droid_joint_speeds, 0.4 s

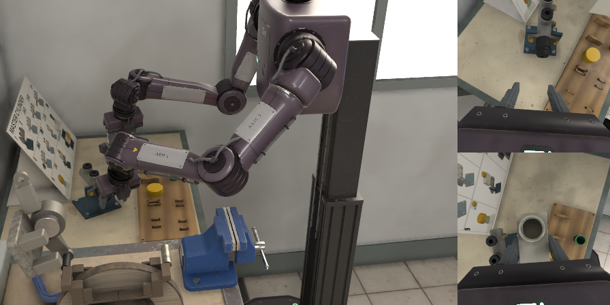R joints 18 4 -4 88 -57 -106 -54, 528 -223 980, 13 -31 -94, -92 -38 0, 53. L joints 46 27 -62 77 -56 -23 50, 547 29 930, 21 -42 -88, -89 -46 0, 56. Torso joints 892. Base. Camera 421 1439 1880, -12 -86 -49, -99 13 2

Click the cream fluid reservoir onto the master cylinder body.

[0.35, -0.06, -0.15, -0.34, 0.05, 0.03, -0.09, 0.60, 0.00, 0.00, 0.00, 0.00, 0.00, 0.00, 0.00, 0.49, 0.000, 0.000, 0.000, 0.000]
